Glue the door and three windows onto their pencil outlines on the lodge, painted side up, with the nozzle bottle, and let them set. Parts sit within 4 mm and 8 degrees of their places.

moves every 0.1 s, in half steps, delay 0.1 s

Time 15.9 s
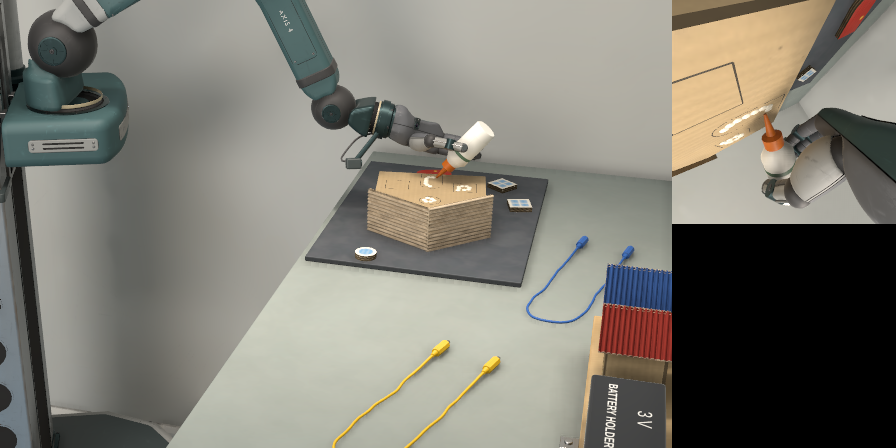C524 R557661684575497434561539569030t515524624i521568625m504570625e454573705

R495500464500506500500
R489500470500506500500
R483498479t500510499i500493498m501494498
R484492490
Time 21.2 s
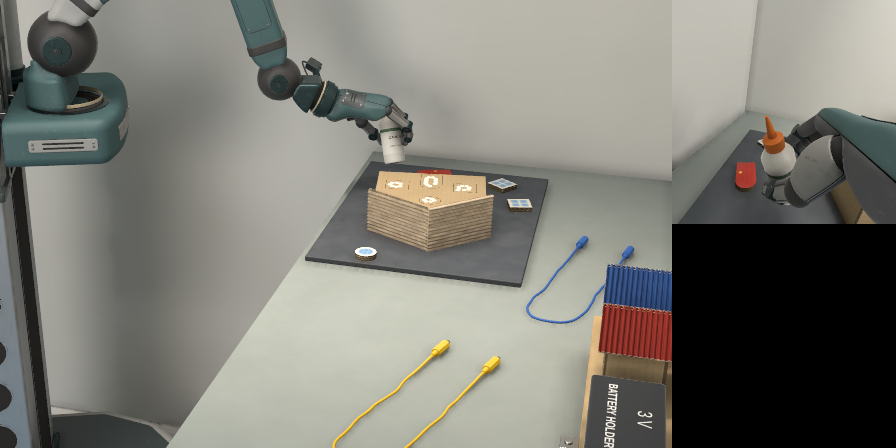C524 R528671727550576541583472451030t515523624i521567625m504570625e442560715

R489534528544518507500
R493530521530512506500
R495526511517508504500
R499520506510504502500
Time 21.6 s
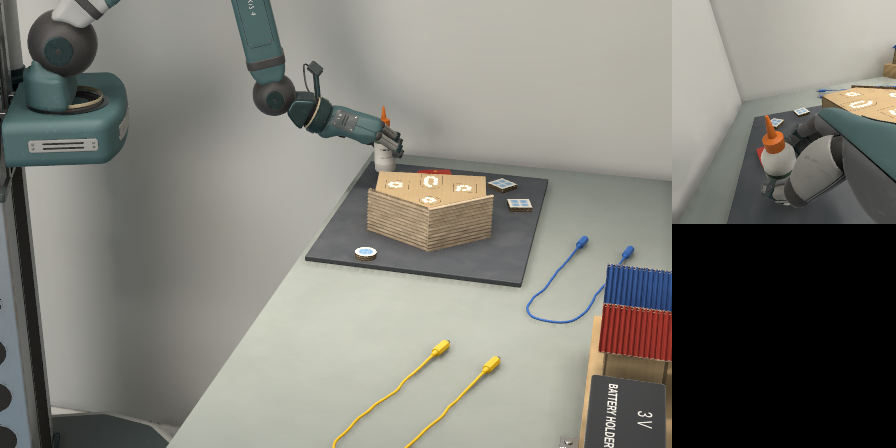C524 R526677734553562558576496435030t515523624i521567625m504570625e447565718

R499512504
R500510502502500500500
Rt502512498
hold
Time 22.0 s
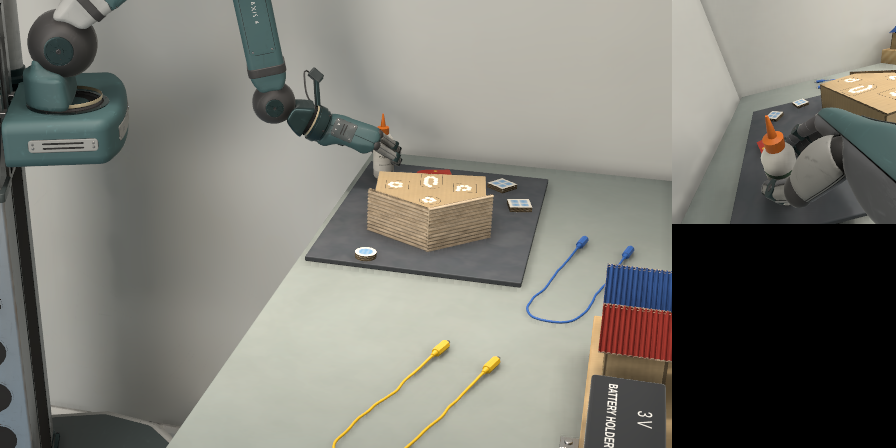C524 R526681735553560560575500434030t515523624i521567625m504570625e450568719

hold
Rt501509499i500495499m500497499
Rt500503500i500498500m500499500
Rt500499500i500501500m500501500
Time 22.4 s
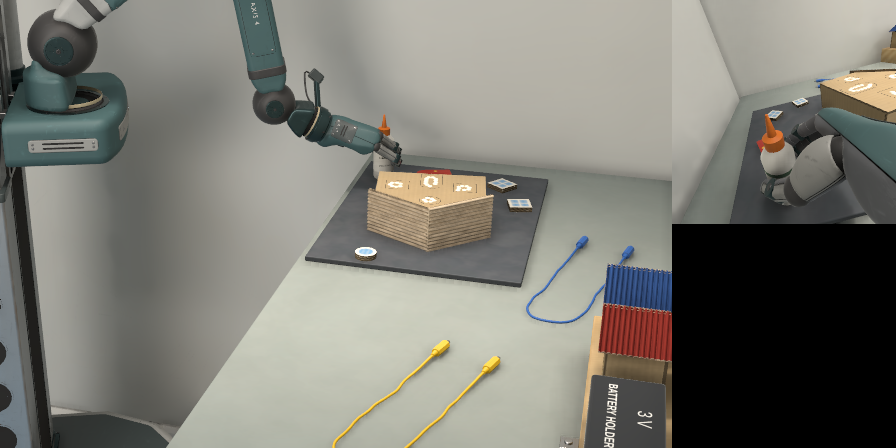C524 R526681735553559560575500434030t516523625i521567625m504570625e450568719

Rt500497500i500503500m500503500
Rt500495500i500505500m500505500
Rt500491499i500512500m500510500
Rt500493499i500510500m500507500
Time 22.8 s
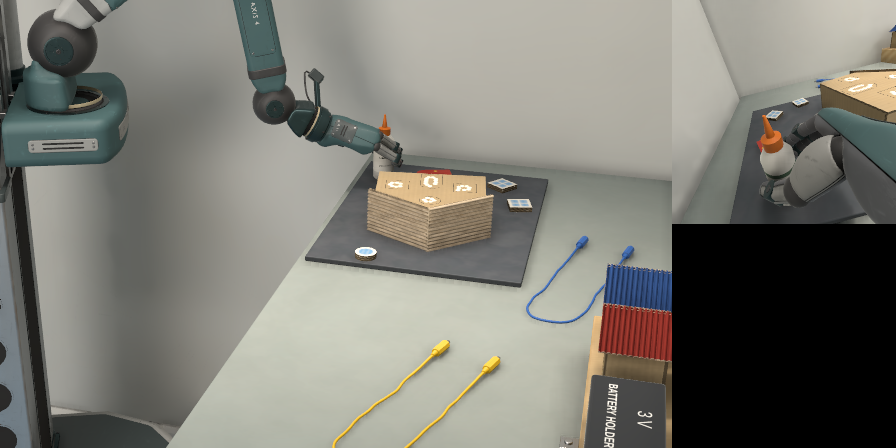C524 R526681735553559560575500434036t516520625i521570625m504573625e450568719

Rt500496500i500506500m500504500
hold
Rt500501500
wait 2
R492488490500502500500t500494500i500506500m500505500
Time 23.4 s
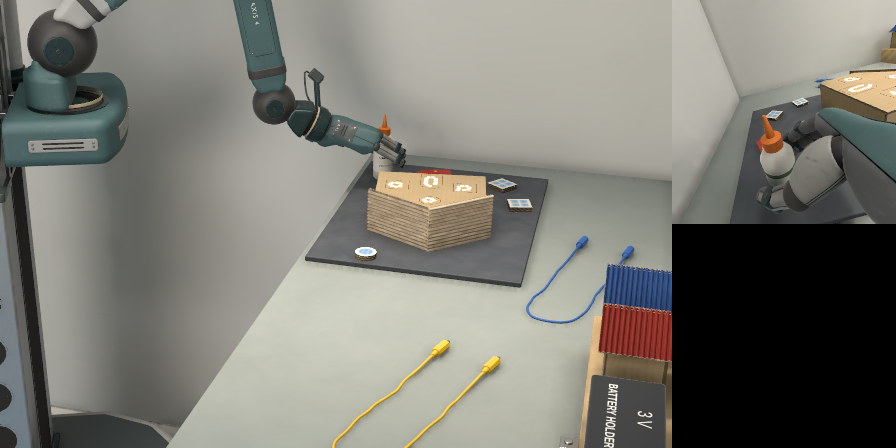C524 R526681735553559560575500434050t516514624i521579625m504580625e450568719

R485472480498502500500t500490500i500510500m500510500
R481450462487500501500m500509500
R488436449475496502500
R508440454462488505500
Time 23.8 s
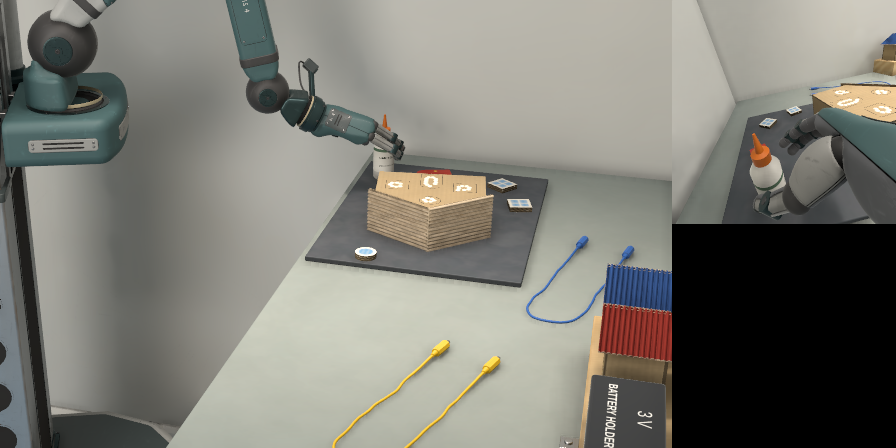C524 R523674729554563556574496433067t515506624i522588626m504588625e445563716

R529456466455482507500
R547474479453476506500
R553486487453472506500
R558494492453470506500
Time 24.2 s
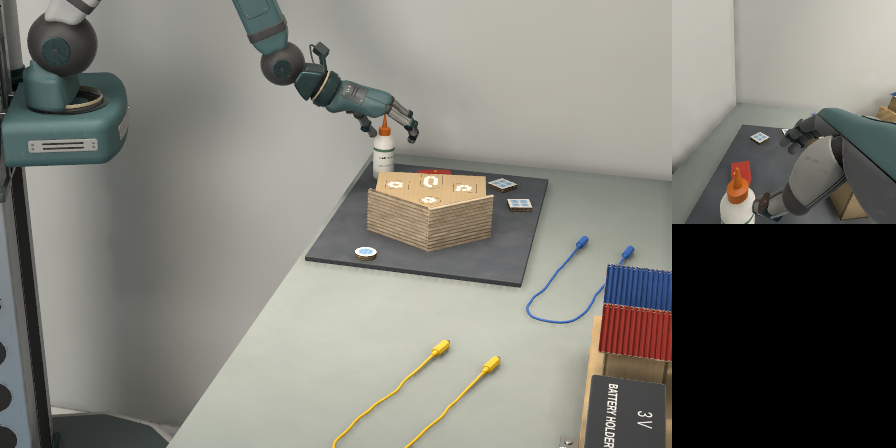C524 R529666722544581540583480448069t515505624i522589626m504589625e436555713

R559498495453470506500
R562502499455468507500
R562504501455468507500
R561508503457468507500
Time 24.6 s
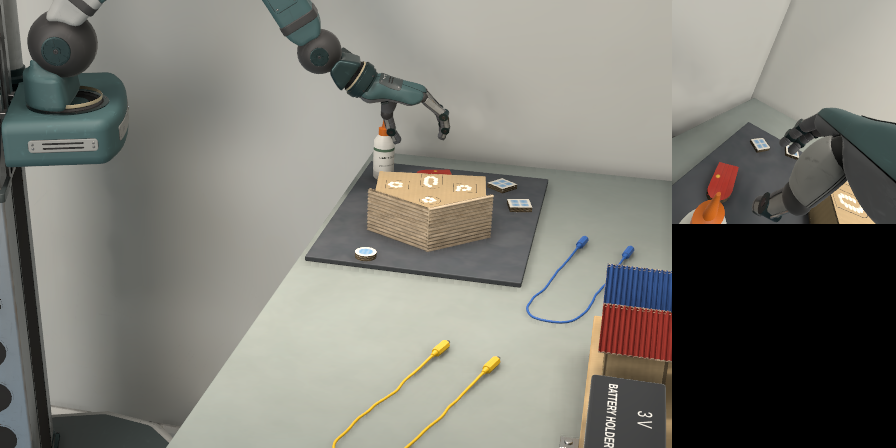C524 R541667721532593519593472477069t515505624i522589626m504589625e440558713

R563512506457466506500
R564514506457466506500
R564514506457464506500
R564516508458464504500
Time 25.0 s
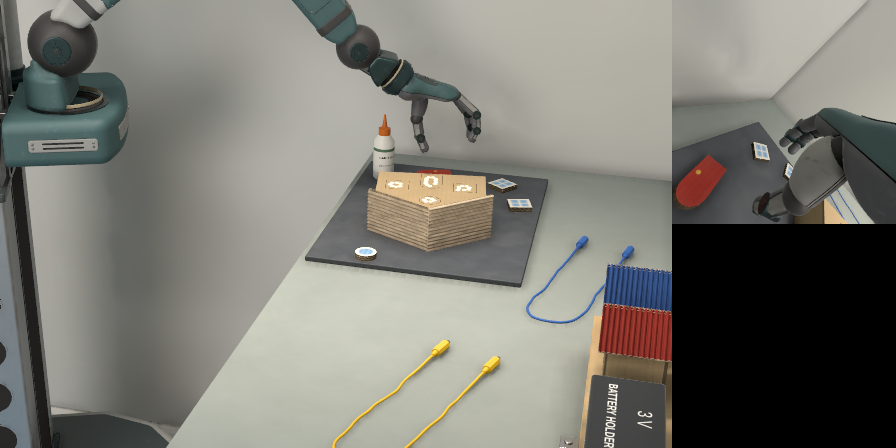C524 R554669721525597496596475509069t515505624i522589626m504589625e447565714

R563518510460464504500
R563522510460464504500
R563524510460462504500
R560526509464464503500
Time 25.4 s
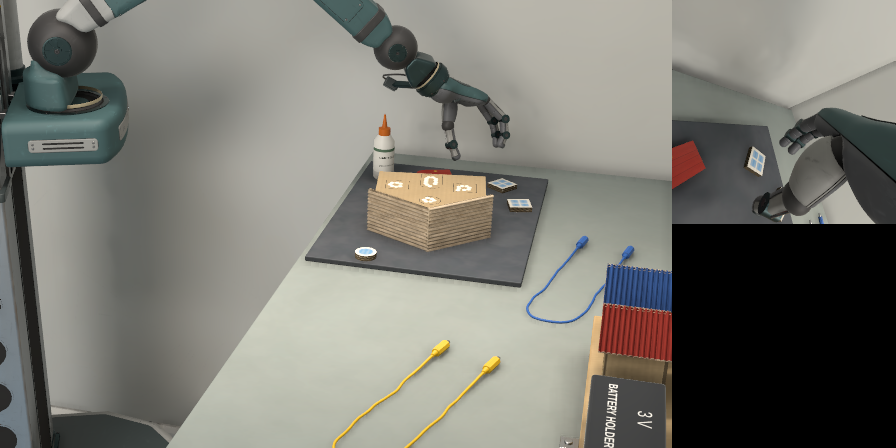C524 R568674722526593474590486540069t515505624i522589626m504589625e456575716

R552524507468470502500
R538524506477476502500
R526522505484484500500
R514514503492492500500
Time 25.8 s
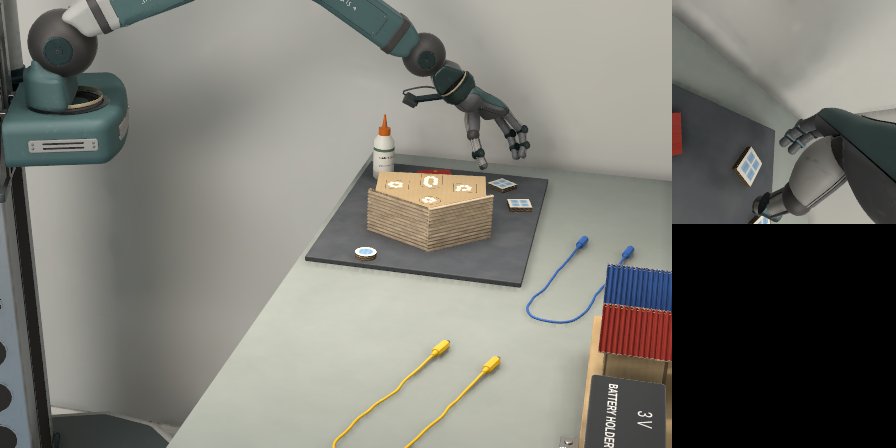C524 R578679723530587461580499559069t515505624i522589626m504589625e463587718

hold
hold
hold
R500500500i499501500m500499500
Rt500496500i498505500m500487496
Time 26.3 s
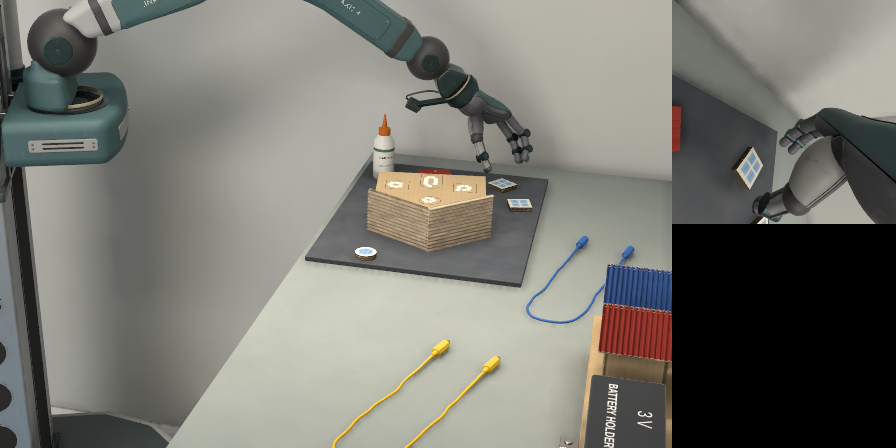C524 R579680723531586460579500561069t515505624i522589626m504589625e465590718

Rt500490500i496511500m501466481
Rt500486499i495512499m502459463
Rt500487499i496511498m502468459
Rm501486470
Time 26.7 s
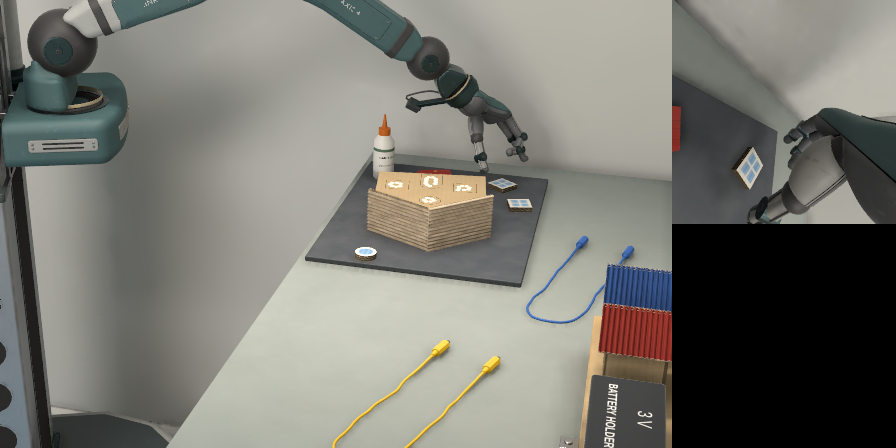C524 R579680723531586460579500561067t515494624i517601625m505551599e465590718

Ri499504499
Rm500499494
Rm500500496
Rt500502501i500499501
R500502500t500517502i500488502m500500498
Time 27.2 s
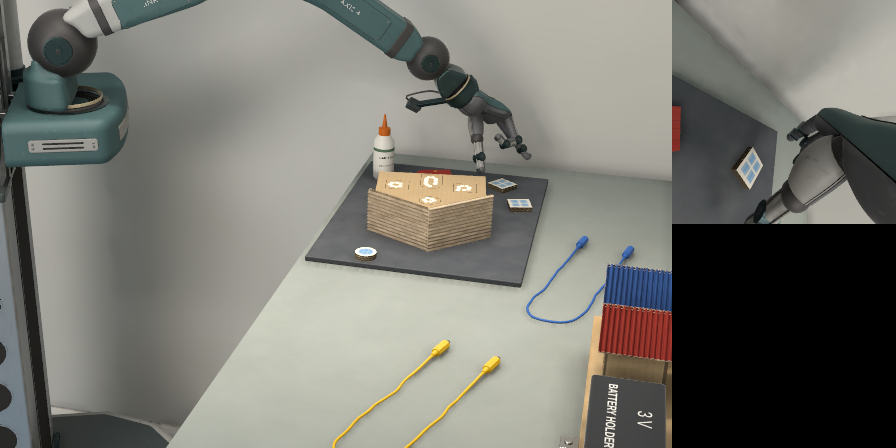C524 R579680723531586460579500561072t515488623i515606624m506543577e465590718

Rt500516501
R500506500t500512501i500485501
R500508500t500505500i500488500
R500512500i500489500
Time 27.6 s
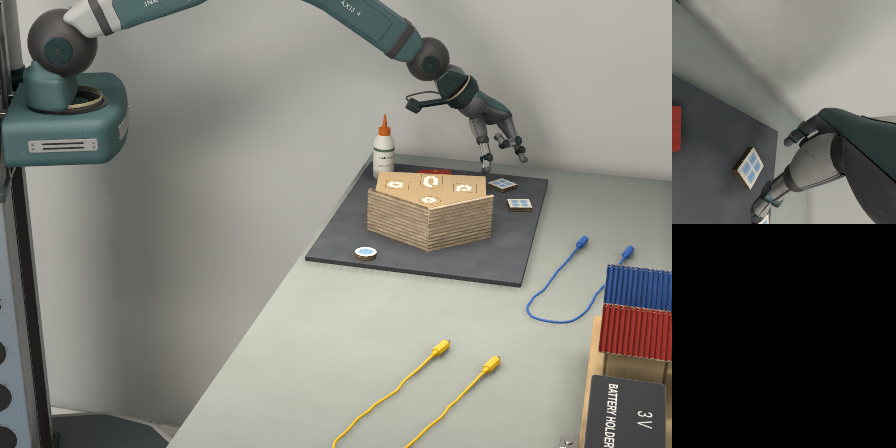C524 R579680723531586460579500561051t515502626i515593626m506543575e465590718

R500512500t500500498i500489500
R500512500t500506499i500495500
R500512500t500509500i500495500
R500512502t500509500
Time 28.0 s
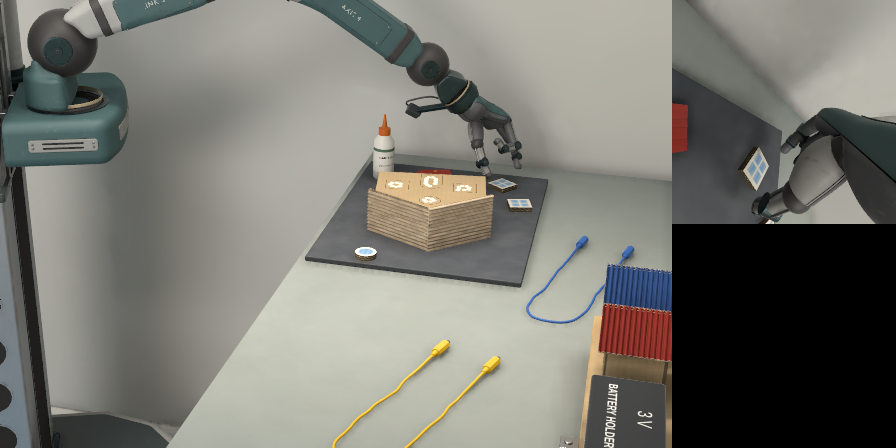C524 R579683723531586460579500561041t515505625i516580626m506543575e465592718

R500512502t500499500i500497500
R500512500t500502499i500493499m500500498
R500512500t500503500i499500500m500500499
R500512500t500504500
